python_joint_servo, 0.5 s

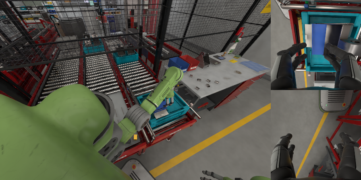R joints 19 -32 53 97 107 162 -2, 354 -292 123, 0 0 -100, 0 100 0, 126, tips 18 -74 147, 18 74 147, -18 74 147, -18 -74 147. L joints -2 1 83 33 109 160 -3, 544 181 261, 0 1 -100, 42 91 1, 52, tips 18 34 146, 18 -34 146, -18 -34 147, -18 34 147. Torso joints 767. Base. Head 43 46. Camera 91 55 815, 51 48 -72, 68 -73 0
right.servo_j([0.333, -0.566, 0.919, 1.700, 1.875, 2.831, -0.029])
right.gripper.move(0.126)
right.move_thumb(0.018, -0.074, 0.147)
right.move_index(0.018, 0.074, 0.147)
right.move_middle(-0.018, 0.074, 0.147)
right.move_ring(-0.018, -0.074, 0.147)
left.servo_j([-0.038, 0.020, 1.457, 0.569, 1.907, 2.788, -0.056])
left.gripper.move(0.052)
left.move_thumb(0.018, 0.034, 0.146)
left.move_index(0.018, -0.034, 0.146)
left.move_middle(-0.018, -0.034, 0.147)
left.move_ring(-0.018, 0.034, 0.147)
torso.move(0.767)
base.move(0.000, 0.000, 0.000)
head.move(0.750, 0.799)

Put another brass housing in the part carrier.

right.servo_j([0.333, -0.565, 0.918, 1.699, 1.875, 2.831, -0.029])
left.servo_j([-0.032, 0.091, 1.488, 0.479, 1.879, 2.811, -0.096])
left.gripper.move(0.042)
left.move_thumb(0.018, 0.029, 0.146)
left.move_index(0.018, -0.029, 0.146)
left.move_middle(-0.018, -0.029, 0.147)
left.move_ring(-0.018, 0.029, 0.147)
